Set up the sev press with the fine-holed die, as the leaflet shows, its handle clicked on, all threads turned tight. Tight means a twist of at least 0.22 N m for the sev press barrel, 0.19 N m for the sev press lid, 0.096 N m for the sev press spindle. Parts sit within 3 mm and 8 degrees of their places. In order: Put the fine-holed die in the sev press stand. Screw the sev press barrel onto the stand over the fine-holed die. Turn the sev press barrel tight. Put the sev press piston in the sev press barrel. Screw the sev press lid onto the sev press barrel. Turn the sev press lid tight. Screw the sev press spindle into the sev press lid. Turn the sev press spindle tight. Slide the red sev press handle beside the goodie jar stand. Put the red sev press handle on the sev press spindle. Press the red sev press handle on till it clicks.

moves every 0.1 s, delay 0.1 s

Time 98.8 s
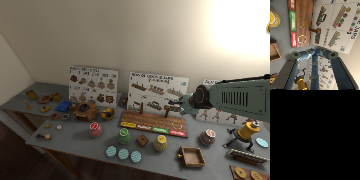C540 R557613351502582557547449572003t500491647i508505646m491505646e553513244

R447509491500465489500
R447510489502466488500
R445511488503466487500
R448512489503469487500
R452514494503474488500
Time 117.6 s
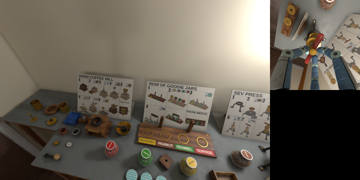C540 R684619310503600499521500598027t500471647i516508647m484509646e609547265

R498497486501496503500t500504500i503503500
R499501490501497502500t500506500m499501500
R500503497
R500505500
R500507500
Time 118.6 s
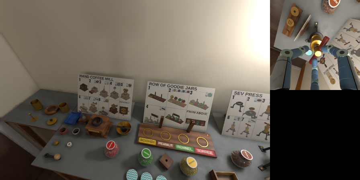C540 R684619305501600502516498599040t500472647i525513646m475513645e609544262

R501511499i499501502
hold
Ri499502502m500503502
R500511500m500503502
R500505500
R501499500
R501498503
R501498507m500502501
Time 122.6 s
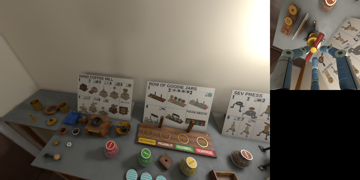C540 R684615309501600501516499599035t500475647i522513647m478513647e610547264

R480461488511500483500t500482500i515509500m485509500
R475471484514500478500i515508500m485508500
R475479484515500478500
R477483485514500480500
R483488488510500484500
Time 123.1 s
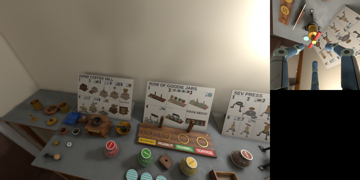C540 R674598303536590525510470595068t500457647i536521647m464521647e582520249

R488492492507500488500
R494496496503500494500
hold
R500500500500500500500
hold
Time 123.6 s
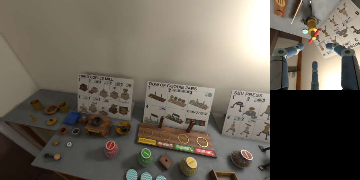C540 R669594300548581532505461592070t500457647i537521647m463521647e568514241

hold
hold
hold
hold
hold
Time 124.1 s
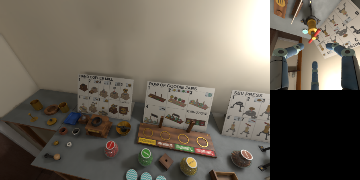C540 R669594300548581532505461592070t500457647i537521647m463521647e567514241

hold
hold
hold
hold
hold
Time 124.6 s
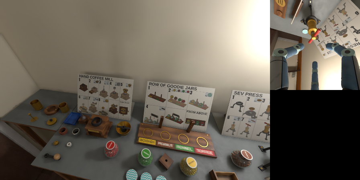C540 R669594300548581532505461592070t500457647i537521647m463521647e568514241

done
